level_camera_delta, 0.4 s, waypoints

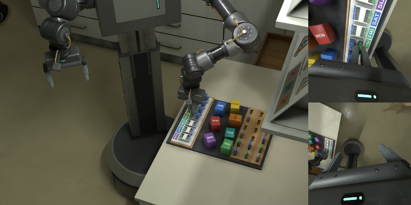R -368 1085 1187, 0 100 0, -98 0 -22, 110. L 60 1528 1436, 0 100 0, -92 0 40, 7. Base. Camera 1606, -5 71 70, 100 7 0

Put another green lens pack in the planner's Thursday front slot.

R500500500 L499517500500500500493 B500500500
